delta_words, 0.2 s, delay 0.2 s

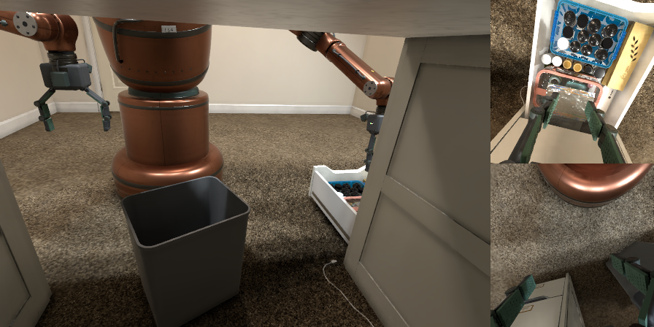R -473 240 714, 0 100 0, 99 0 17, 138. L 494 362 828, 3 99 -17, 99 0 17, 55. Camera 660, 2 41 91, 100 -5 0

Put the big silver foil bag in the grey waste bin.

R right 1 down 47 away 1 tipaway 1 L down 47 away 2 tipaway 0
